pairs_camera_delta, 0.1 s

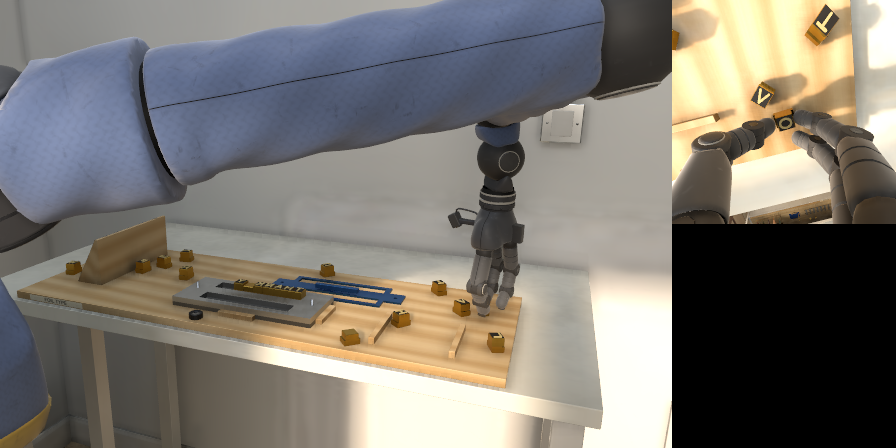R 277 138 1067, 1 95 32, 62 -26 75, 22, tips 0 -23 176, 15 21 178, -15 22 178. Base. Camera 447, 1 -97 -26

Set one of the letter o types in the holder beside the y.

position x=+0 y=+0 z=+0 grip=-7 thumb thumb_x=+0 thumb_y=+4 thumb_z=+0 index index_x=+0 index_y=-4 index_z=+0 middle middle_x=+0 middle_y=-4 middle_z=+0 | base forward=+0 left=+0 turn_left=+0.0
